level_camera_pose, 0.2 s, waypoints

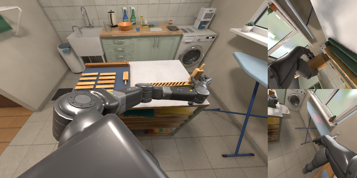R 528 220 -191, 0 100 0, 74 0 67, 96, tips 15 -12 123, 21 106 124, 4 106 125, -13 107 122, -28 104 102. L 444 443 490, -4 11 99, -99 -11 -2, 39, tips 15 -19 124, 23 -73 126, 7 -72 125, -10 -43 56, -22 -42 51. Base. Head 48 48. Camera 1413, -1 75 66, 100 2 0
R632555202500600500574500567096t500500500i500500500m500500500r500500500l500500500 L611611373496511599401489498039t500500500i500500500m500500500r500500500l500500500 B500500500 E500500

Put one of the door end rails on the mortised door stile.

L612611373496512599401489498023t501476494i499512498m499511496r500501500l501501501
